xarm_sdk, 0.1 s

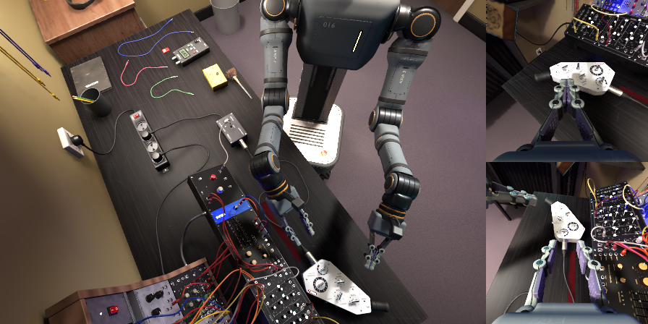R 740 0 147, 55 60 -58, 76 -65 5, 36. L 767 197 114, 84 -11 -52, -13 -99 0, 0. Camera 871 -81 920, -37 -16 -92, -25 97 -7
right.set_servo_cartesian([740.0, -0.2, 146.5, 174.9, -54.4, 53.6])
right.set_gripper_position(292)
left.set_servo_cartesian([767.1, 196.7, 114.0, 179.7, -58.4, -7.2])
left.set_gripper_position(0)

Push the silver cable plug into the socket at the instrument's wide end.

right.set_servo_cartesian([738.2, -2.2, 151.1, 175.3, -54.4, 53.6])
left.set_servo_cartesian([745.4, 203.0, 126.8, 179.7, -58.2, -7.2])
left.set_gripper_position(3)
